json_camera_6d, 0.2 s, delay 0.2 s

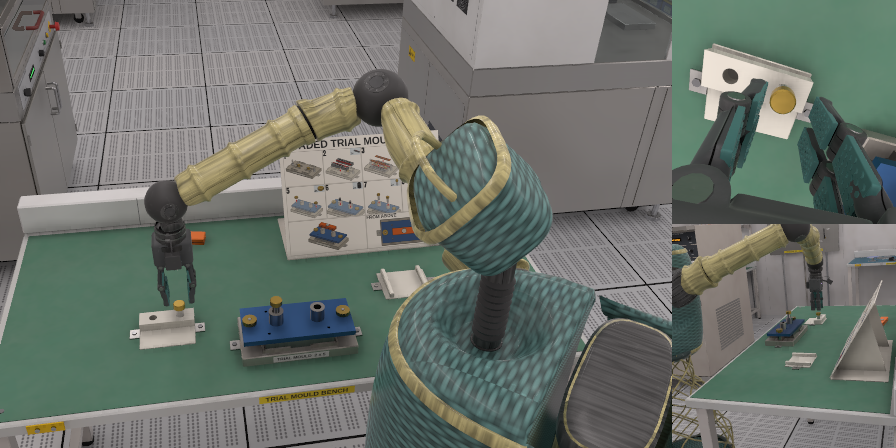R -345 148 1603, -1 84 55, 98 -10 17, 40. Base. Camera 1122, 3 -83 -56
{"arm": {"position": [-0.345, 0.148, 1.603], "rotation": [-0.196, -0.540, 0.818, 0.981, -0.097, 0.171], "gripper": 0.040}, "base": [0.000, 0.000, 0.000]}

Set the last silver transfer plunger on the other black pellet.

{"arm": {"position": [-0.348, 0.154, 1.608], "rotation": [-0.196, -0.546, 0.815, 0.980, -0.090, 0.175], "gripper": 0.040}, "base": [0.000, 0.000, 0.000]}
